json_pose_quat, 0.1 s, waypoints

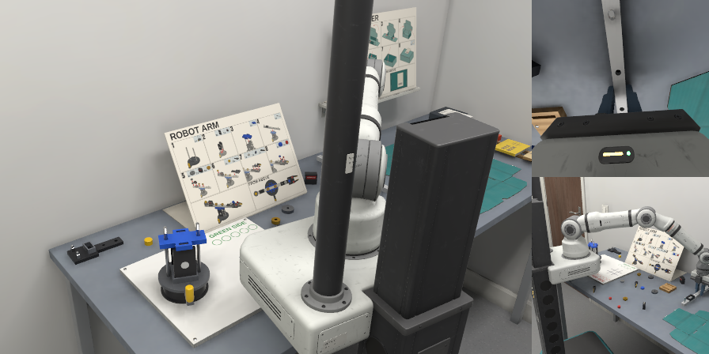R 598 -464 18, 0 1 -100, 19 -98 -1, 19. Base. Camera -669 625 827, 77 -45 -45, -49 -87 2
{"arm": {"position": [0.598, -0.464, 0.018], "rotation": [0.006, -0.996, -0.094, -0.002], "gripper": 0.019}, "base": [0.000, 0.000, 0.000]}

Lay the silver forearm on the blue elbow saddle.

{"arm": {"position": [0.597, -0.460, 0.066], "rotation": [0.005, -0.995, -0.097, -0.003], "gripper": 0.000}}
